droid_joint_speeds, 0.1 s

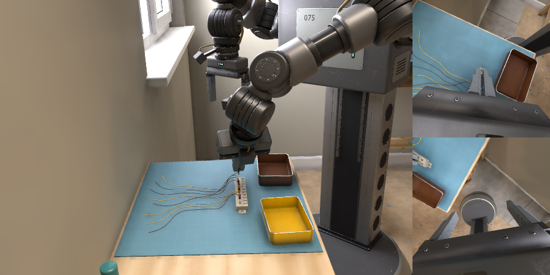R joints 125 19 -114 124 -63 21 -167, 433 -151 946, 0 0 -100, 0 -100 0, 110. L joints 104 5 -132 69 -28 53 48, 581 4 852, -33 -44 -84, -80 60 0, 4. Torso joints 631. Camera 1201 529 1265, -65 -66 -38, -69 72 -6

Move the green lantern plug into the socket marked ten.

[0.00, 0.00, 0.00, -0.01, 0.00, 0.00, -0.01, 0.00, -0.05, -0.03, -0.02, -0.08, 0.01, 0.02, -0.03, 0.97, 0.000]
